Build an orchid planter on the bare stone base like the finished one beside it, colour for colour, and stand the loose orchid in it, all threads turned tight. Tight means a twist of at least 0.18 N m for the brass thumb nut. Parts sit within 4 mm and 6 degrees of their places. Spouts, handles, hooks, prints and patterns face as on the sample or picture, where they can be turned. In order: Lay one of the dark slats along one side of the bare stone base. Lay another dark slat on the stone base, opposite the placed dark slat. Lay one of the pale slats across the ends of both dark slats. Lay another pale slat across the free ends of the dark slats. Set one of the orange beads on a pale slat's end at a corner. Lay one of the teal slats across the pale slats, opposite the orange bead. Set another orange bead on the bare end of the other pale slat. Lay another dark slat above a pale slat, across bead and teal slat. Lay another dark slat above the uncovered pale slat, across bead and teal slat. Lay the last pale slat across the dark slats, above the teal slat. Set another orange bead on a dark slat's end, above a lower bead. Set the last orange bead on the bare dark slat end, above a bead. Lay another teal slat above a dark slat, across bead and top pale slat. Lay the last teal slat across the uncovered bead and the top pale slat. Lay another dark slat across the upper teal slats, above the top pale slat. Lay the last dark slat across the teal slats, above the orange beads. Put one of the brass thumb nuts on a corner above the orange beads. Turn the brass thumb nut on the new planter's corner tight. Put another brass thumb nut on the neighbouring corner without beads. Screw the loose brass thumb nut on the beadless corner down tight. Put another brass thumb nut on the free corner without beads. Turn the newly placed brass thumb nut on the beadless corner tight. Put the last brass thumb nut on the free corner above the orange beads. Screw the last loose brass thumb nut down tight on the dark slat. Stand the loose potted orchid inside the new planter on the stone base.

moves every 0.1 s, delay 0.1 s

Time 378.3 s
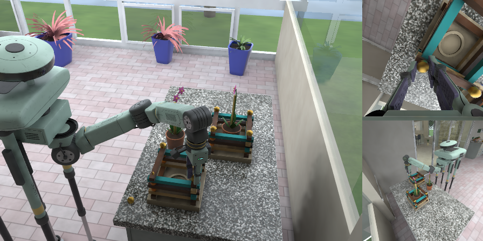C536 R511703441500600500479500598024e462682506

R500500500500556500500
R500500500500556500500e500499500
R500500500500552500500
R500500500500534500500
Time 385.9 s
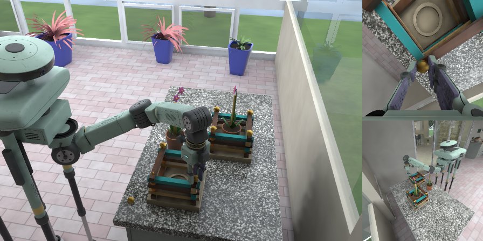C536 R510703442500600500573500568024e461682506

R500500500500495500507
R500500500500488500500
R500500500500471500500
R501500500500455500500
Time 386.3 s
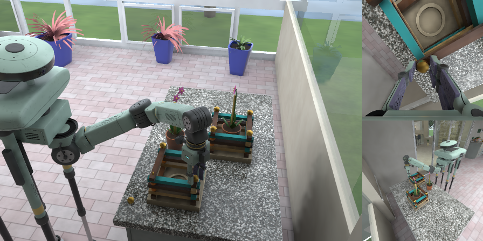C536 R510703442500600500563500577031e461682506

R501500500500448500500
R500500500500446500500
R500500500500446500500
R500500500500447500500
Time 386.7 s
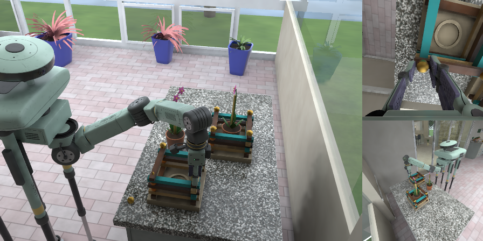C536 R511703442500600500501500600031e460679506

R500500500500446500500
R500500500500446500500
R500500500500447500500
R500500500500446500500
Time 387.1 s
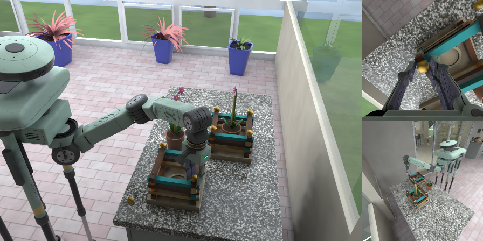C536 R511703442500600500423500564031e459677507

R500500500500446499500
R500500500500447499500
R500500501500447500500
R500500500499446500500
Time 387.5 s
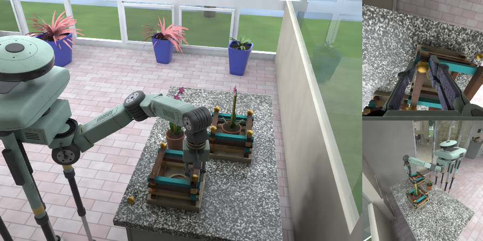C536 R511703442500600500401500488031e457674507

R500500500500447500500e498498501
R500500500500446500500
R500500500500446500500e501502501
R500500501500446500500
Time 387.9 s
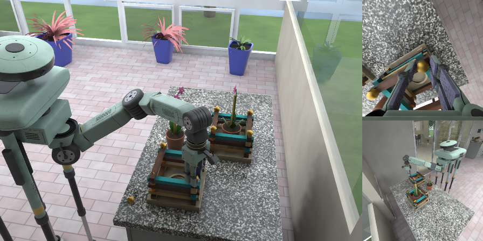C536 R511703442500600500439500420031e456671507

R500500500500446500500
R500500500500446500500e500501500
R499500500500446500500
R500501500500446500500e500500500
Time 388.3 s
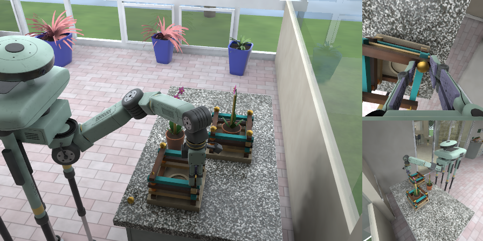C536 R510703442500600500515500401031e456671507

R500500499500446500500e502503500
R500500499500446500500
R500500500500446500500e500500499
R500500501500446500500e501502500
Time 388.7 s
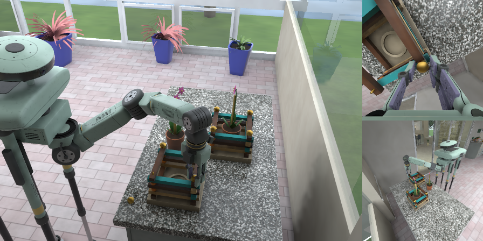C536 R511703442500600500582500443031e456671507

R500500500500447500500
R500500500500450500500
R500500499500469500500
R500500500500487500500
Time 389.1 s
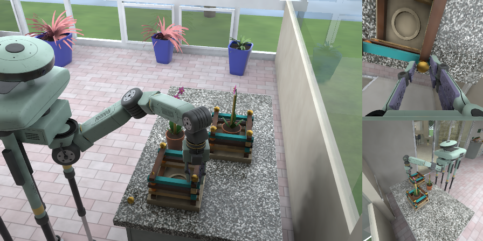C536 R510703442500600500599500512031e455670507

R500500500500498500500
hold
R500500500500501500489
R500500500500505500500
R500500500500512500500
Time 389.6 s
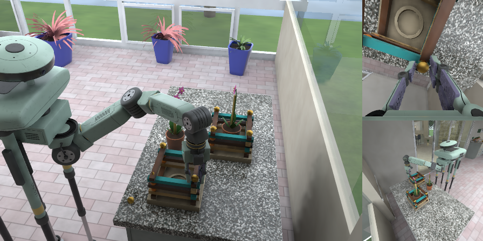C536 R510703442500600500599500517031e455670507

R500500500500528500500
R500500500500544500493
R500500500500551500500
R500500500500553500500
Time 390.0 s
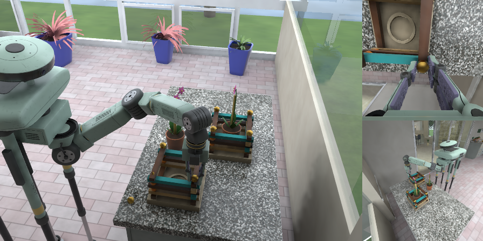C536 R511703442500600500599500487024e456672507

R500500500500552500500
R500500500500552500500
R500500500500552500500
R500500500500553500500
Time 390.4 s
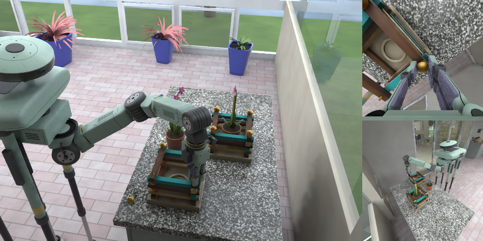C536 R511703442501600500562500422023e458675507

R500500500500553501500
R500500500500552501500
R500500500500553500500
R500500500500552500500
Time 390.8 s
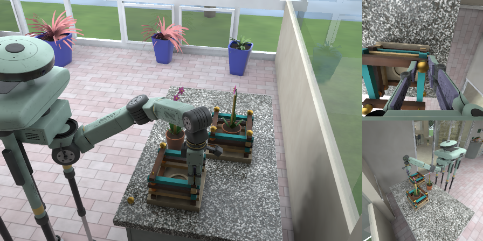C536 R511703442500600500488500401023e459678507

R500500500500553500500
R500500500500552500500
R500500500500553500500
R500500500500551500500
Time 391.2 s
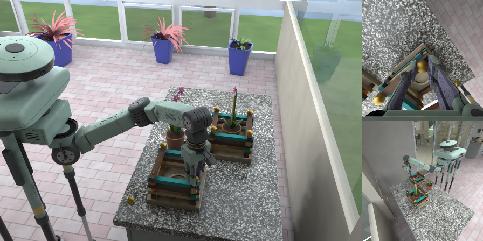C536 R511703442500600500416500446023e461681507

R500500500500552500500
R500500500500553500500
R500500501500553500500e500500500
R500500501500554500500
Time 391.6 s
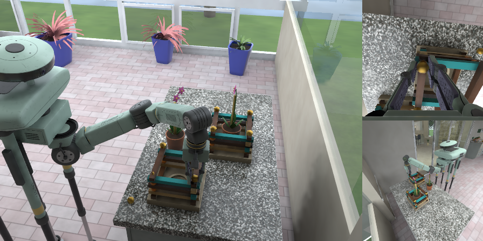C536 R511703441500600499402500518023e462683506

R501500500500554499504e499498501
R500500500500550500500
R500500500501531501500
R500500500501512501500
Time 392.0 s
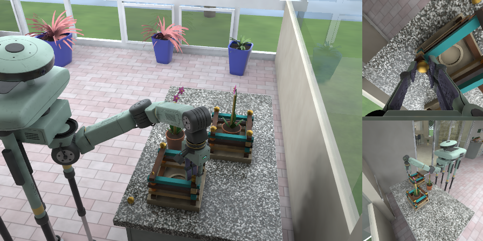C536 R511703441501600499435501576024e462682506

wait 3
R501500500500500499504
hold
hold
R501500500500523499500e499498502
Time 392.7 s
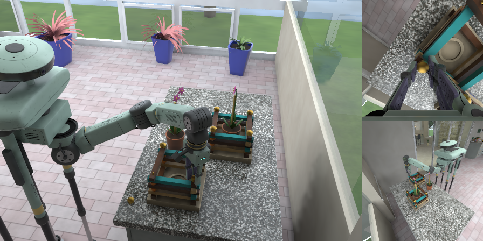C536 R510703441499600500450499587023e462683505

R501500500500546500500
R501500500499556500504e499499501
R500500500500556500500
R500500500501556500500e499499499
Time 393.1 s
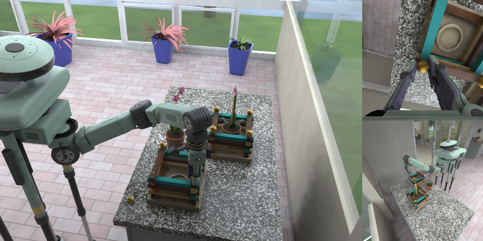C536 R511703442500600499501501600024e462682506

R500500500501552500500
R500500500500534500500
R500500500500513500500
hold
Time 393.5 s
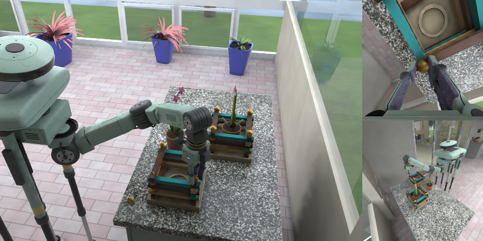C536 R510703442499600500564500577024e462683506

hold
R500500500500501500517
hold
hold
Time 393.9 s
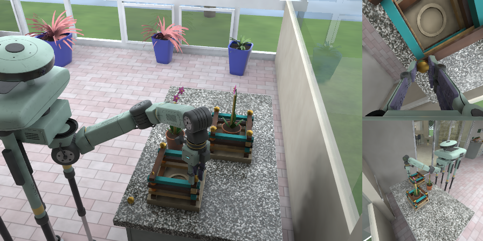C536 R510703442499600500566501575025e462683506

hold
hold
hold
R500496500e497493499
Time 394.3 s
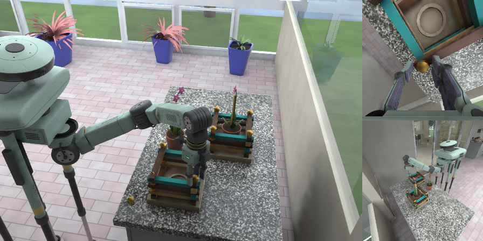C536 R511703442499600500566500575041e462683506

R500489500e494486497
R497481500500498499500e492482496
R492478500500494499500e491481497
R485480500500488500500e490482502
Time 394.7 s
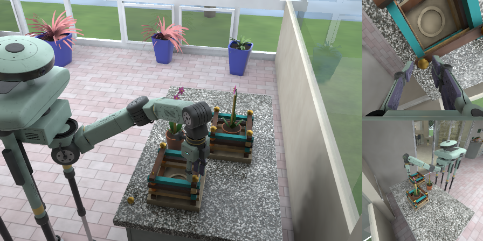C536 R510699442500600500565500576041e460678505

R477486500500481500500e490485510
R469494499500475500500
R461500499500470500500
R456505499500466501500
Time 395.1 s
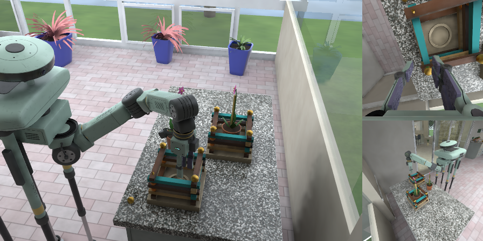C536 R499693442501600500538500593041e455671509

R454508499500464501500e489494525
R456510499500464501500e494501521
R457512499499464501500e499507519
R458515499499465501500e497505517
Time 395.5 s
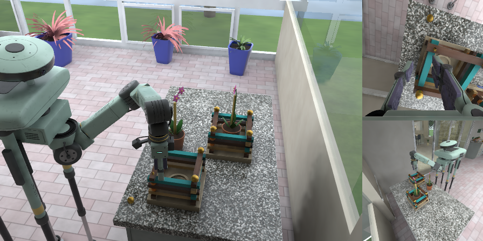C536 R479696442501600500485500599041e451669520

R460518499500465501500e498506515
R463524500500463501500e502512513
R469529500500464501500e503513513
R473534502500464501500e503514513
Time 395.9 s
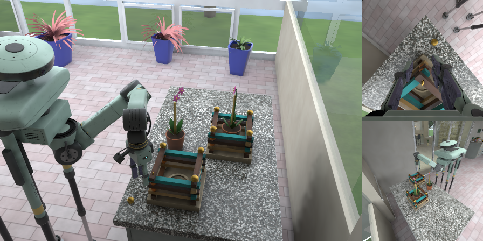C536 R463705442501600500437500577041e451672526

R478536505499465501500e502514514
R483535506499467501500e502515514
R487531507500471500500e503516511
R490524506500478500500e501512509
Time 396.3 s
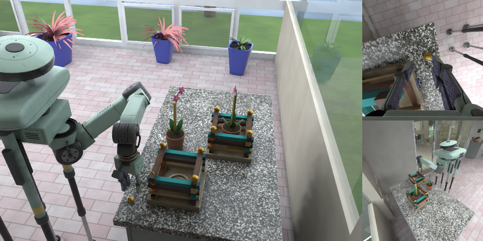C536 R454721445500600500407500537041e452678532

R494515504500485501500
R497509502500491501500
R498504501
hold
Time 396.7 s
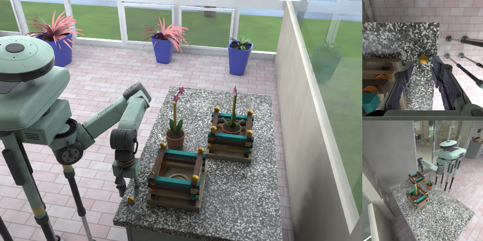C536 R451727446500600500402500518041e452680535

hold
hold
R500510500
R499519500
R499522500
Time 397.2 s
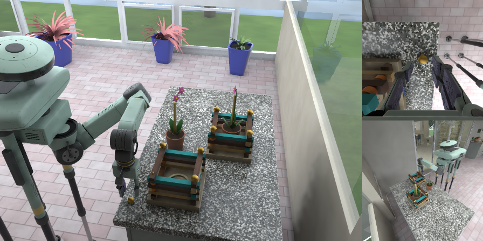C536 R451728446500600500402500518041e452681535

R499520501
R500515500
R500510500
hold
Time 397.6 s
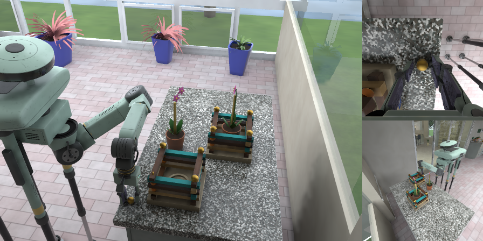C536 R451736446500600500402499518041e453684536

hold
R500500500
hold
R500500500500500500460
hold
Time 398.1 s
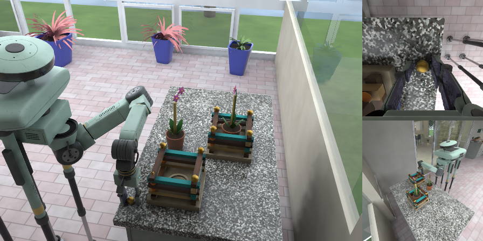C536 R451738446500600500402500518041e453685536

hold
hold
hold
hold
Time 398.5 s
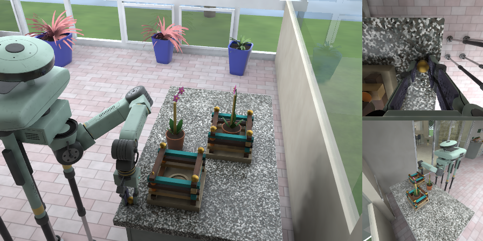C536 R451738446500600500402500518024e453685536

hold
hold
R500499500
R500493500
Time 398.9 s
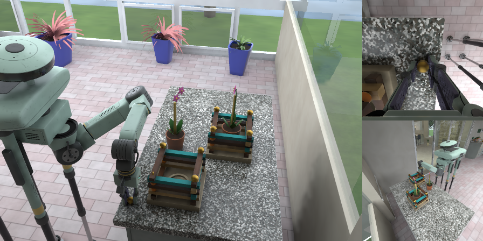C536 R451738446500600500402500518023e453685536

R500485500500499500500
R501475500500496499500
R501467500500492500500
R502468500500484500500e499493496
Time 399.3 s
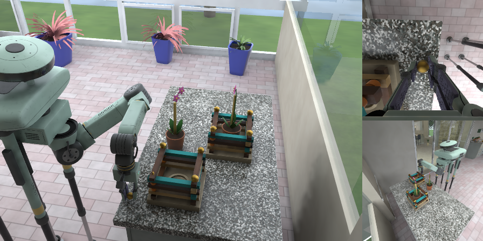C536 R451730446500600500401500514023e452682536

R504473500500476500500e500495496
R506478499500471500500e499494495
R506480499500467500500e498492495
R505483499500466500500e495489497
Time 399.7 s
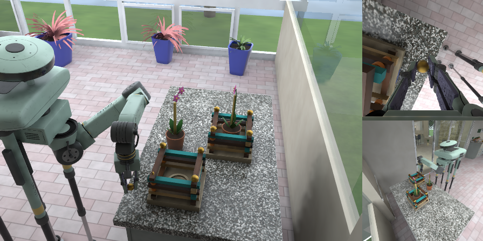C536 R453719446500600500403500478023e451678534

R506485499500465500500e498493496
R506487500500466500500e498494496
R507487500500465500500e501497496
R507487500500466500500e499495496
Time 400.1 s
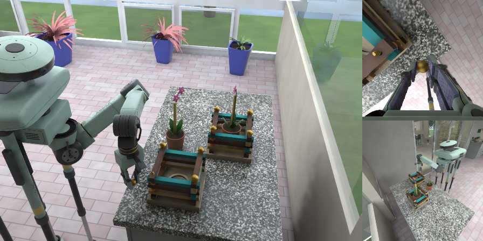C536 R456712446500600500427500432023e450675533

R507487500500466500500e501498495
R508488500501465500500e499495496
R508489500500466500500e501497495
R508488500500466499500e497493497
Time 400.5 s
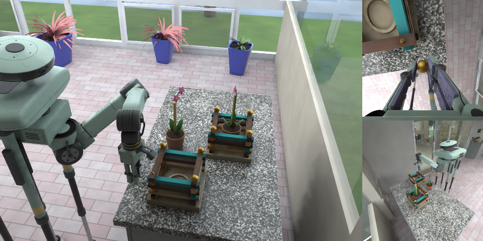C536 R458707446500600500463500407023e450673531

R509488500500465499500e498494496
R510490500500466500500e499496496
R512492500500466500500e501499495
R513493501500466500500e501499495
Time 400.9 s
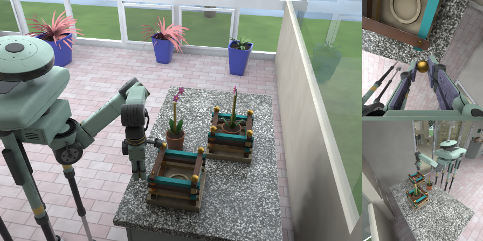C536 R463702446500600500520500402023e449671530

R514493500500466500500e499495496
R514494500500468500500e502498495
R512495500500474500500e503500495
R509497500500480500500e500498497
